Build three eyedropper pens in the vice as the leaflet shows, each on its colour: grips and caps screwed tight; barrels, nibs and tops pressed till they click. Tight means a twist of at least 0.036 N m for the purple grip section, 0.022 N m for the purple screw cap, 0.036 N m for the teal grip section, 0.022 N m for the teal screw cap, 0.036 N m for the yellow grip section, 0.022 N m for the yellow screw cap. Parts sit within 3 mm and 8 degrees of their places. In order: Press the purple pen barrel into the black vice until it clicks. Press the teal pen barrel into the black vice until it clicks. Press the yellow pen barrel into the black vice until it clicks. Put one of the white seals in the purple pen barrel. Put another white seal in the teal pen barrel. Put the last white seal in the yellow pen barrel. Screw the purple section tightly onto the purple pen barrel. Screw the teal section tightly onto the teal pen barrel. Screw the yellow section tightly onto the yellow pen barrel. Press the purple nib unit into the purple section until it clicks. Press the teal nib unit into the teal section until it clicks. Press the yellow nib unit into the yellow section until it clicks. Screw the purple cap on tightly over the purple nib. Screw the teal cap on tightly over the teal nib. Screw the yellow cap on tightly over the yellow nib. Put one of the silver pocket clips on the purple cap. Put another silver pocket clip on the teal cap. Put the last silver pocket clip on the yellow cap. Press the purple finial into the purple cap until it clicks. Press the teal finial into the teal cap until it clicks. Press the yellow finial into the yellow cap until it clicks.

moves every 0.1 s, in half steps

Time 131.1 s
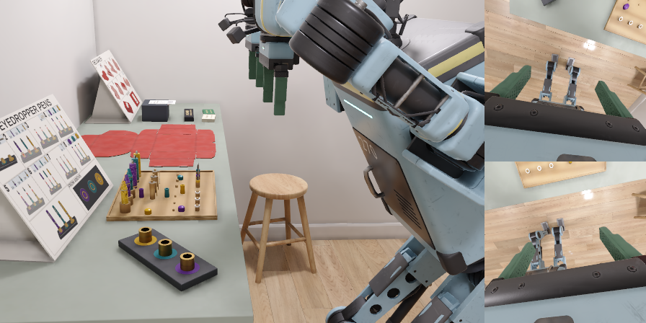C519 R511553565499600501487499599110e557494627 L518554493501600500487500599110e533513418

hold
E490497
E465490
E432481
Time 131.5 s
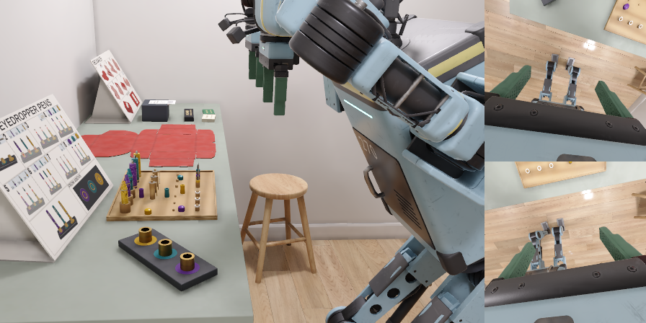C519 R511553565499600501487499599110e557494627 L518554493501600500487500599110e533513418

E402473
E386468
E388469
E407474
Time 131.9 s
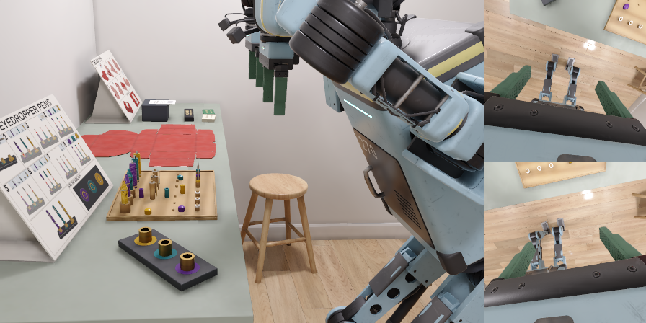C519 R511553565499600501487499599110e557494627 L518554493501600500487500599110e533513418

E441483
hold
hold
hold
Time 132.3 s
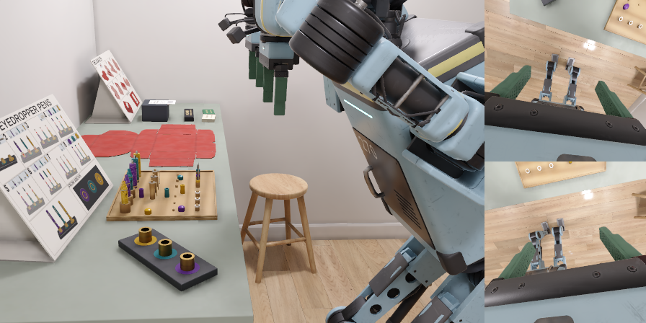C519 R511553565499600501487499599110e557494627 L518554493501600500487500599110e533513418

hold
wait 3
B499501506
B498502517
B496503530
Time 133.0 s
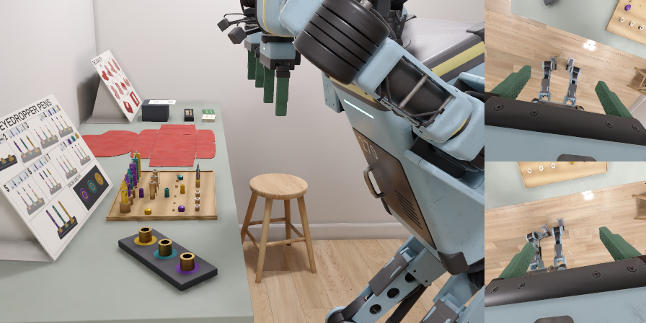C519 R510553563499600501485499599110e555494626 L519554491501600500485500599110e536513416

B494504541
B492505552
B491505561
B490506568
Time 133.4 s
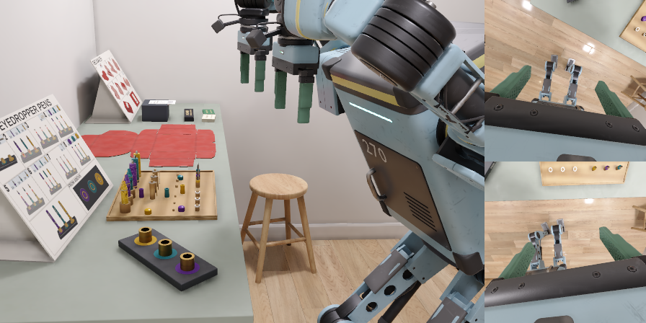C519 R507553546499600501470499595110e542494615 L527554476501600501470500595110e555513404

B489507573
B489507575
B489507574
B489506572
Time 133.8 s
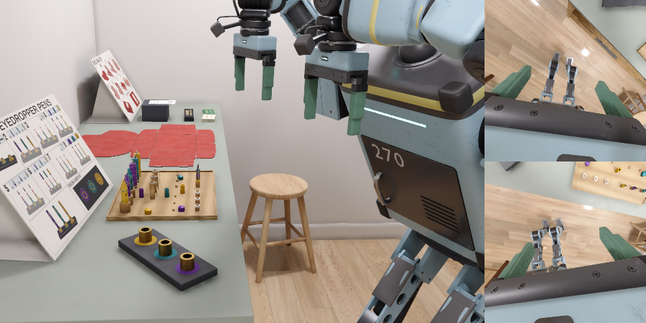C519 R508553520499600500449499586110e526494596 L543554457500600501449499586110e586513393

B490506568
B491506562
B492505552
B494504542
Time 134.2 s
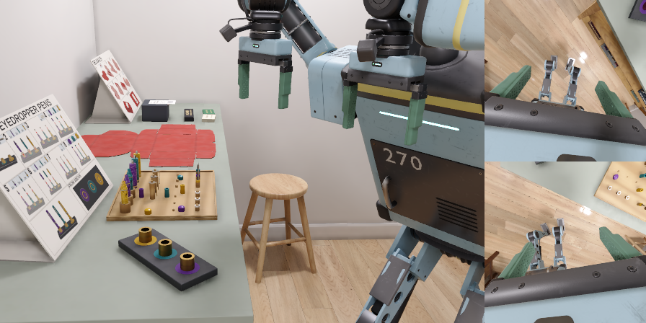C519 R513553499499600500434499575110e517494577 L560554444500600501434499575110e614513390

B496503531
B497502519
hold
hold
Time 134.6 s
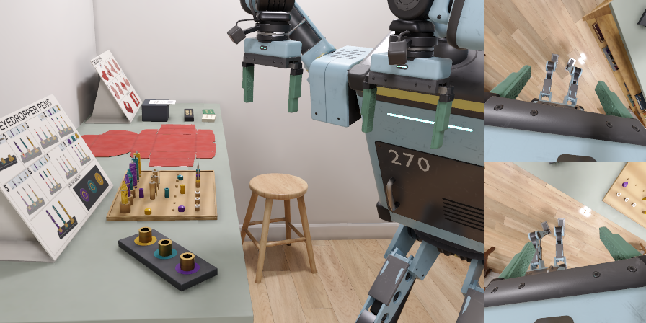C519 R516553493499600500429499570110e514494570 L566554440500600501429499571110e624513390

hold
hold
hold
R483508510500500500460
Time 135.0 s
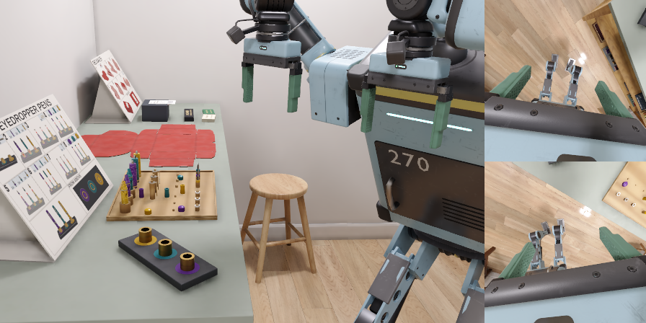C519 R516553493499600500429499571110e514494571 L566554441500600501429500571110e623513390

R462520521500500500460
R436534534500500500460
R417542543500500500460
R409546547500500500460
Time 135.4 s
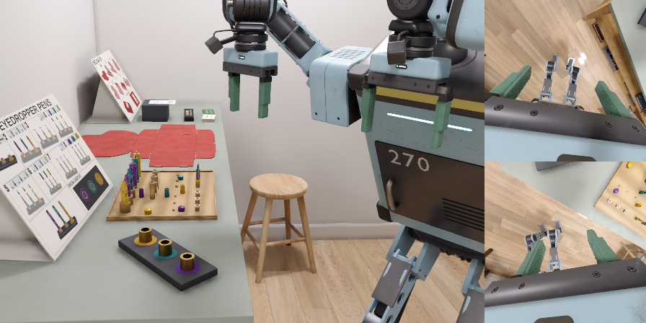C519 R503560500499600500429500571064e509503577 L566554441500600501429500571110e623513390

R405548550500500500462
R405550550
R403550550500502502500
R403548550
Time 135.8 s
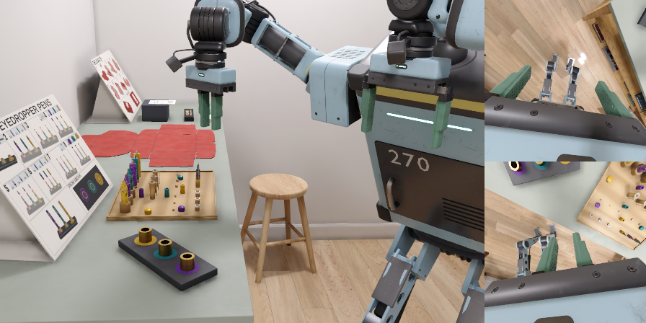C519 R482571511500600500430500571026e504517586 L566554441500600501429500571110e623513390

R403548550
R403548550500502502500
R403548550
R401550550
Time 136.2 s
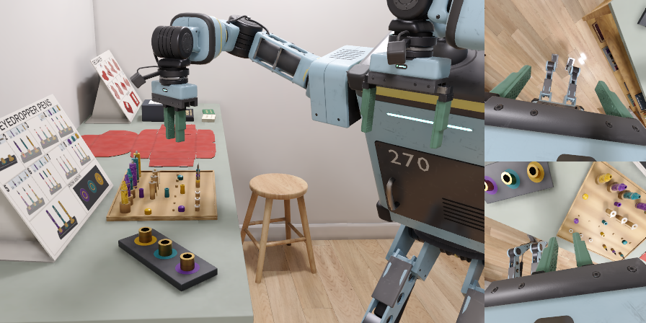C519 R461581523500600500431500572026e501527589 L566554441500600501429500571110e623513390

R401550550
R404550552500502502500
R405552550498502502500
R411560545
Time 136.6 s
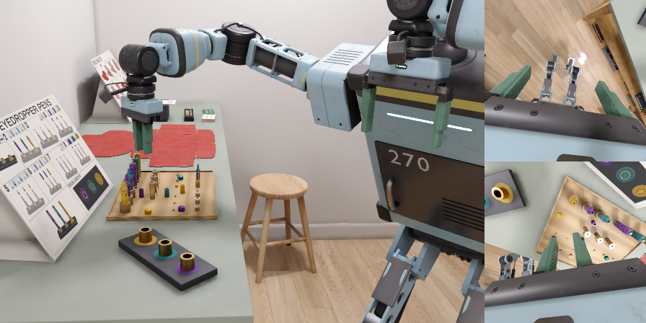C519 R440593534500600500431500573026e498531586 L566554441500600501429500571110e623513390

R422564540
R449558524
R475546511500502502500
R490524501
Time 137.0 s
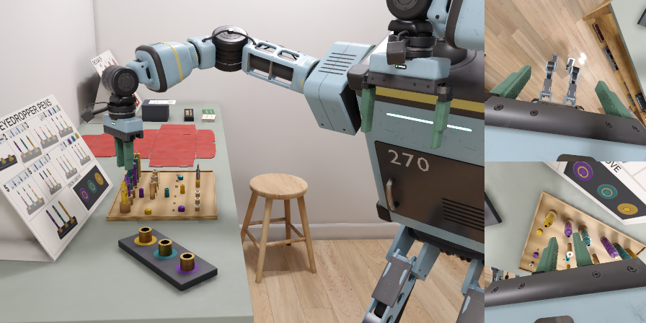C519 R429605540500600500431500573026e494534580 L566554441500600501429500571110e623513390

hold
hold
hold
hold
R503520508
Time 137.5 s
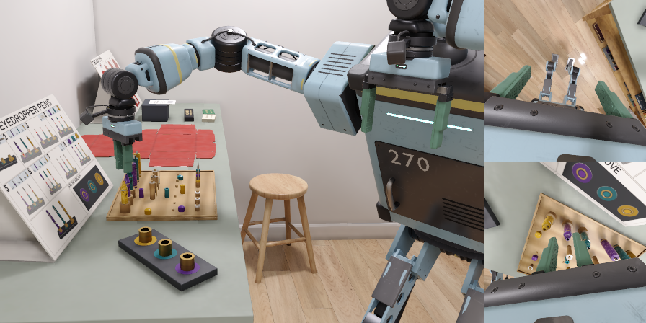C519 R429606540499600500432500573026e494534580 L566554441500600501429500571110e623513390

R506540513502500500500
R503556510
R500558502
R500542500
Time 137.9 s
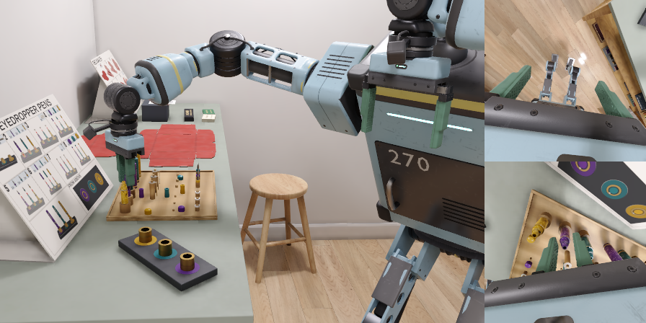C519 R430617542500600501432499573026e493537579 L566554441500600501429500571110e623513390

R500520500500500502500
R500508500
hold
hold
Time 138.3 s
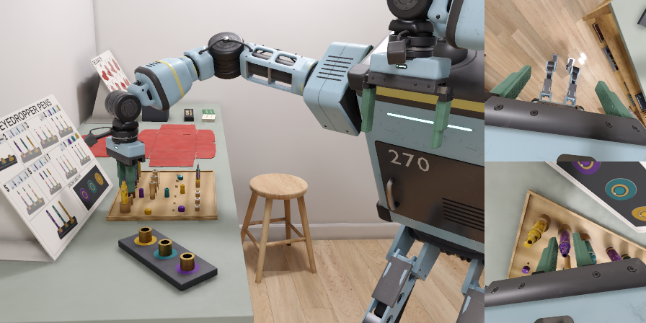C519 R430620542499600501431499573026e492538579 L566554441500600501429500571110e623513390

R500498500500500500474
hold
hold
hold
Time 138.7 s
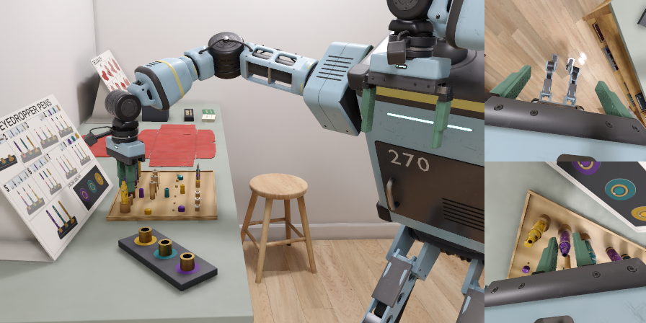C519 R430620542499600501431498573021e492538579 L566554441500600501429500571110e623513390

hold
hold
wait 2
R500496500
R500488500
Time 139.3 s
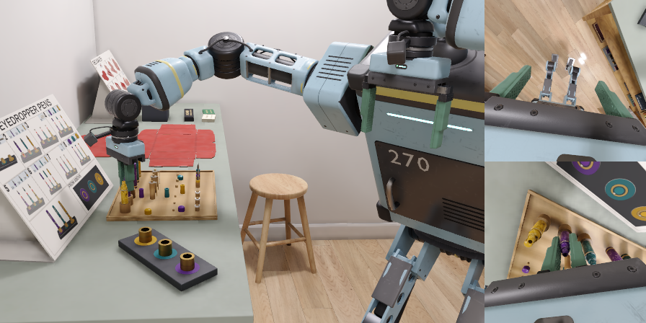C519 R430619542499600501431498573015e492538579 L566554441500600501429500571110e623513390

R500472500
R500454500
R500428500
R502412498
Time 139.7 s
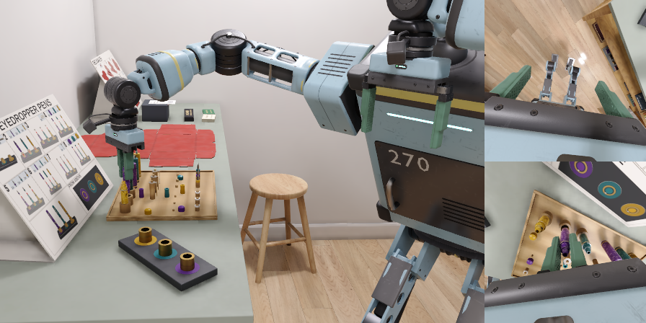C519 R429609542499600501432499573015e494535581 L566554441500600501429500571110e623513390

R513420478
R527442454
R542468428
R553486409500498498500
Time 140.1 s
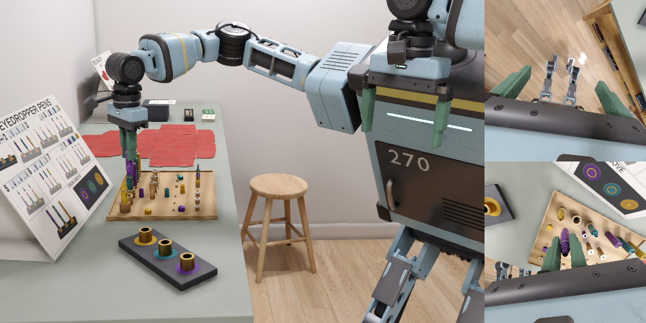C519 R435596532498600501432498573015e495529580 L566554441500600501429500571110e623513390

R560498400
R560506398
R558508400
R560506400
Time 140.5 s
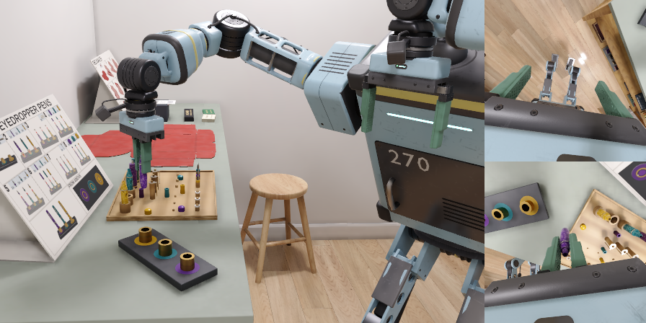C519 R448597510499600501431498572015e493523570 L566554441500600501429500571110e623513390

R560506400
R558506400
R556506398500498500500
R558508398
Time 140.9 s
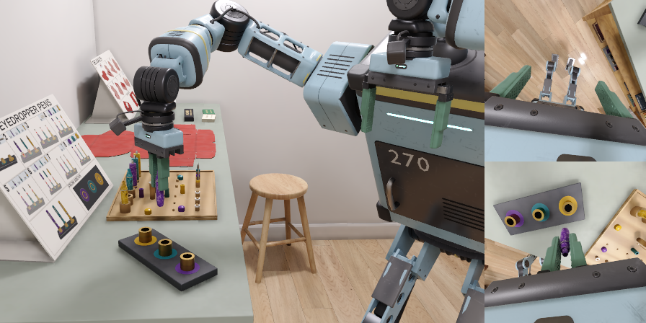C519 R461598488499600501430499572015e492517554 L566554441500600501429500571110e623513390

R558510400e491508427
R556514400e482536436
R551528407e480552436
R547540420e483556442
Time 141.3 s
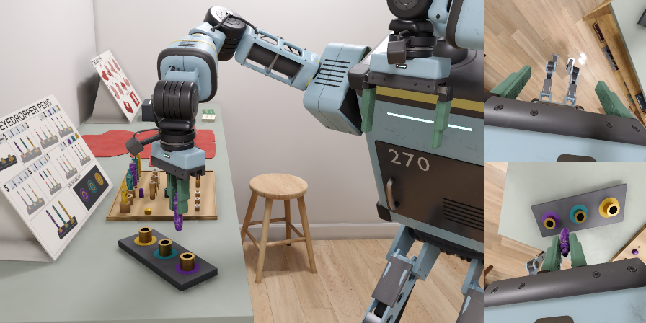C519 R473602466499600501430499572015e489523538 L566554441500600501429500571110e623513390

R530546450498498500500e487548461
R511540478e492532483
R501526496
hold
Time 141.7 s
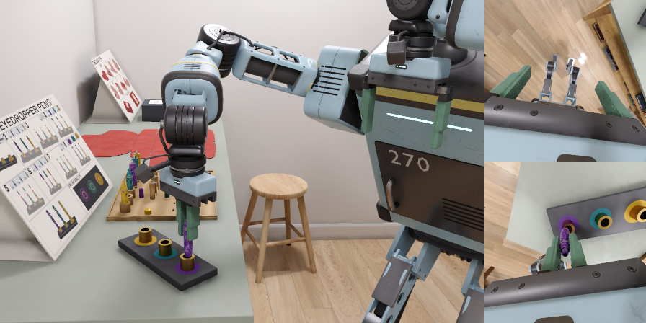C519 R478610459499600500430499571015e487530532 L566554441500600501429500571110e623513390

hold
hold
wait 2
R500500500
R500500502
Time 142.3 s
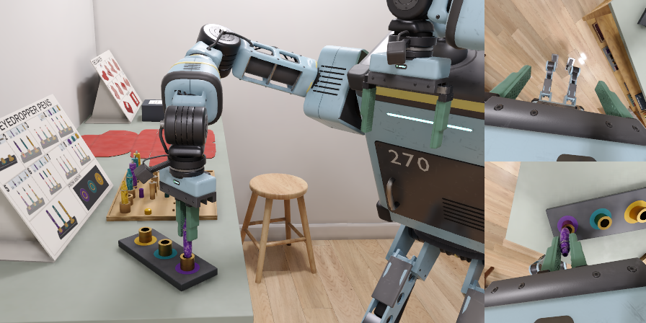C519 R478610459499600500430499571015e487530532 L566554441500600501429500571110e623513390

R499502506
R497502508
R497502506
R498510502
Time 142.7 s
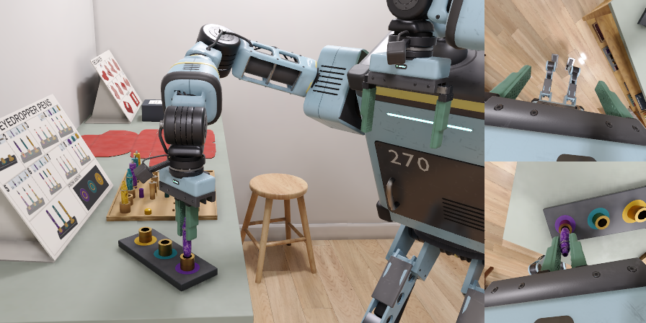C519 R477611460499600500430499571015e487530533 L566554441500600501429500571110e623513390

R500524500
R500530500
R500524500
R500522500
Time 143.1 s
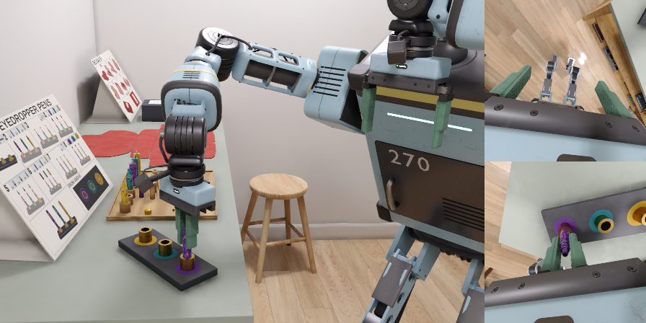C519 R477616460499600500430499571015e487532532 L566554441500600501429500571110e623513390

R498522500
R498528500
R498534500
R498532500
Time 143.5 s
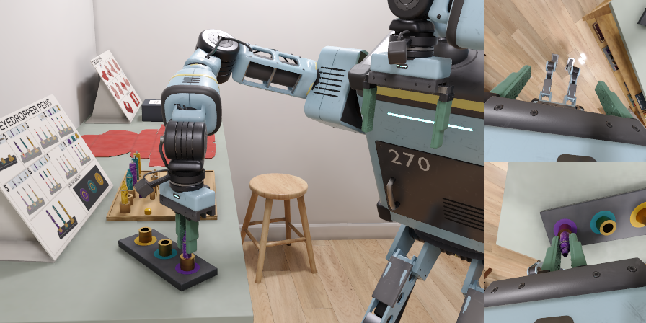C519 R477618460499600500430499571015e486533531 L566554441500600501429500571110e623513390

hold
R498518500
R498508500
R500502500
R500498500
